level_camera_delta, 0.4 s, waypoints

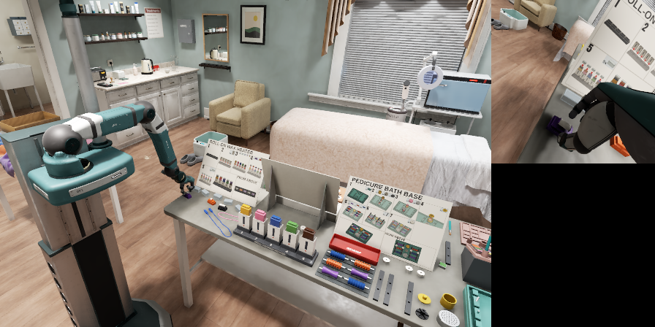R -323 920 1397, -11 99 9, 67 1 74, 18, tips 15 24 124, 16 70 125, 6 43 73. Base. Camera 958, 1 46 89, 100 -1 0

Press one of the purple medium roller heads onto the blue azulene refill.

R496522503501499500496t500503500i500498500m500500501 B500500500
